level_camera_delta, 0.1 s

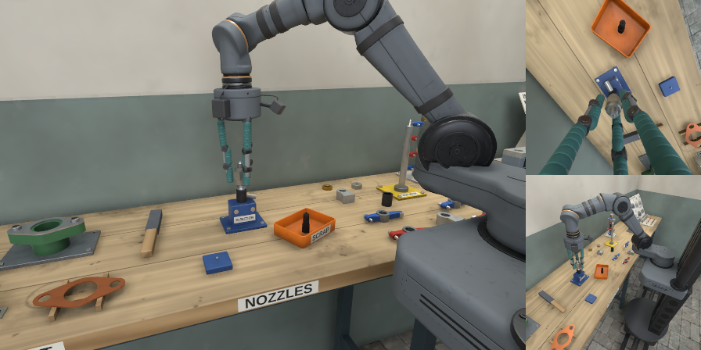R -54 231 682, 0 100 0, 51 0 -86, 36. Base. Camera 354, -1 32 95, 100 2 0

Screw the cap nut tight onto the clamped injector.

R500500500500447500500 B500500500
